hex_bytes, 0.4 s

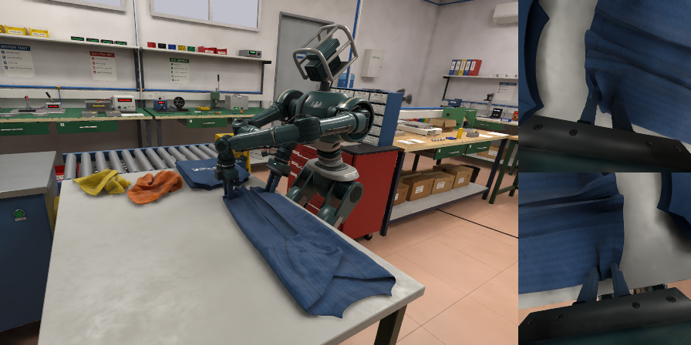R 76 455 1118, -29 94 -17, -51 -1 86, 23. L -93 457 1028, 8 100 5, 50 0 -86, 23. Base. Camera 1274, 2 33 94, 100 -6 0

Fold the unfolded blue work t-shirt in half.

8077BB7F880781A806E507FD83F80C80B7F37F3E4D800800800
